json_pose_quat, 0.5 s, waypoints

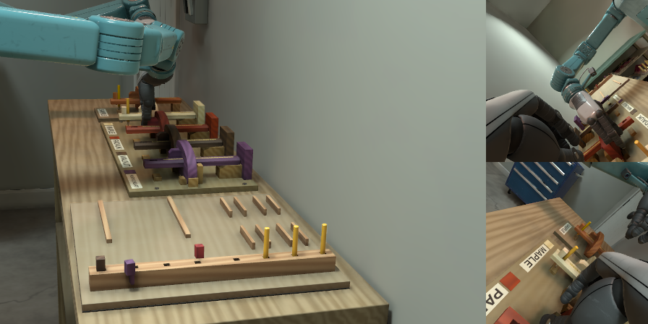R 492 151 55, 0 4 -100, 2 100 4, 14, tips 25 26 124, 15 68 126, 6 44 74. L 521 289 165, 4 -53 -85, -6 85 -53, 5, tips 16 -37 125, 21 -56 125, 4 -57 125. Base. Camera 220 -1396 424, 30 91 -28, 95 -30 4
{"right": {"position": [0.492, 0.151, 0.055], "rotation": [0.003, -0.009, -1.000, -0.018], "gripper": 0.014, "thumb": [0.025, 0.026, 0.124], "index": [0.015, 0.068, 0.126], "middle": [0.006, 0.044, 0.074]}, "left": {"position": [0.521, 0.289, 0.165], "rotation": [0.011, -0.035, 0.961, -0.276], "gripper": 0.005, "thumb": [0.016, -0.037, 0.125], "index": [0.021, -0.056, 0.125], "middle": [0.004, -0.057, 0.125]}, "base": [0.000, 0.000, 0.000]}

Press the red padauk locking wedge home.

{"right": {"position": [0.512, 0.150, 0.054], "rotation": [-0.002, -0.009, -1.000, -0.019], "gripper": 0.015, "thumb": [0.007, 0.027, 0.124], "index": [0.015, 0.067, 0.126], "middle": [0.006, 0.043, 0.074]}, "left": {"position": [0.522, 0.289, 0.164], "rotation": [0.010, -0.036, 0.960, -0.276], "gripper": 0.006, "thumb": [0.016, -0.036, 0.125], "middle": [0.004, -0.058, 0.126]}}
